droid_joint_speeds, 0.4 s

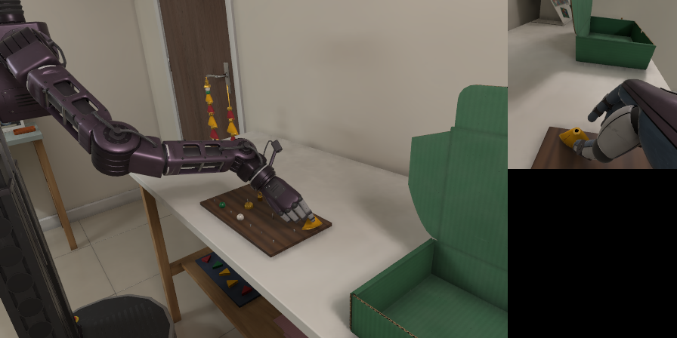R joints 24 49 -27 66 6 -58 126, 527 -532 49, 57 -6 -82, -12 -99 0, 16, tips 13 19 105, 12 60 105, 5 37 62, -8 34 55, -18 33 50. Torso joints 712. Base. Camera 110 -1112 458, 42 83 -38, 87 -48 -9

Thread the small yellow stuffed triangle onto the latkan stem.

[0.13, -0.16, -0.04, -0.35, -0.10, 0.19, -0.02, 0.80, 0.000, 0.000, 0.000, 0.000, 0.000, 0.000, 0.000, 0.000, 0.000, 0.000, 0.000, 0.000, 0.000, 0.000, 0.000, 0.000, 0.000, 0.000, 0.000]
